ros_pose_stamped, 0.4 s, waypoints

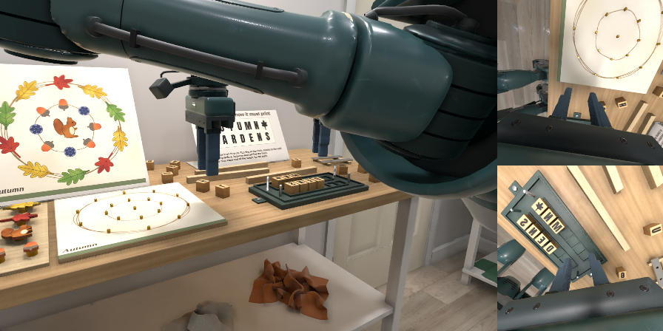R 417 -61 87, 0 1 -100, 87 -49 0, 32. L 404 243 92, 1 1 -100, 99 -15 1, 32. Base. Camera -86 511 234, 78 -57 -25, -59 -81 2
right_pose: {position: {x: 0.4170, y: -0.0614, z: 0.0874}, orientation: {x: -0.864, y: -0.503, z: -0.003, w: 0.003}}
right_gripper: {position: 0.0317}
left_pose: {position: {x: 0.4043, y: 0.2429, z: 0.0921}, orientation: {x: -0.758, y: -0.652, z: -0.006, w: 0.001}}
left_gripper: {position: 0.0317}
base: {forward: 0.0000, left: 0.0000, turn_left: 0.000}

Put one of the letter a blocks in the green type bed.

right_pose: {position: {x: 0.4168, y: -0.0609, z: 0.0877}, orientation: {x: -0.864, y: -0.503, z: -0.002, w: 0.002}}
left_pose: {position: {x: 0.4039, y: 0.2432, z: 0.0924}, orientation: {x: -0.758, y: -0.653, z: -0.006, w: 0.000}}
base: {forward: 0.0019, left: 0.0204, turn_left: -0.096}
